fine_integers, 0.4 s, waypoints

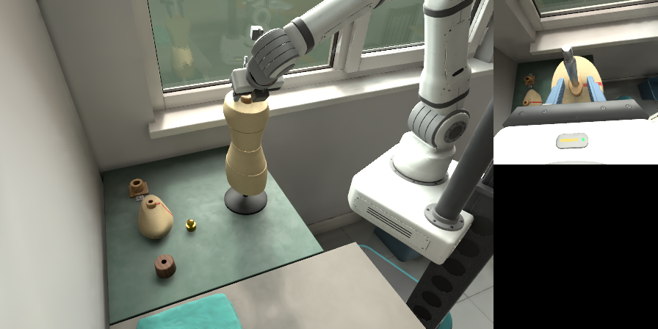R 398 393 367, 67 -27 -69, -38 -93 0, 43. Base. Camera -158 886 721, 59 -53 -61, -66 -75 0
39794,39306,36671,27083,-5339,11509,4345,0,0,0

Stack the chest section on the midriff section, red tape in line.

38497,40129,37988,27068,-5327,11520,4345,-19,0,-2
